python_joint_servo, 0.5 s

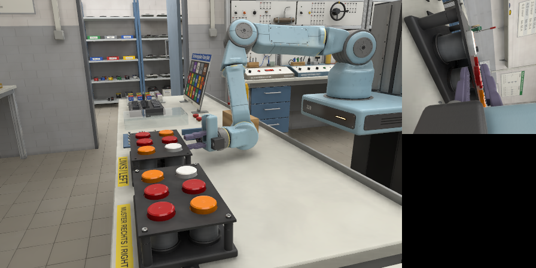R joints 9 80 27 104 13 -99 -85, 686 150 65, 96 28 0, 0 0 100, 18. Torso joints 584. Base. Camera 831 952 335, -21 -94 -28, -97 23 -3
arm.servo_j([0.162, 1.388, 0.476, 1.806, 0.219, -1.732, -1.489])
arm.gripper.move(0.018)
torso.move(0.584)
base.move(0.000, 0.000, 0.000)

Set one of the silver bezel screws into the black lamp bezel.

arm.servo_j([0.327, 1.299, 0.602, 1.935, 0.091, -1.415, -1.150])
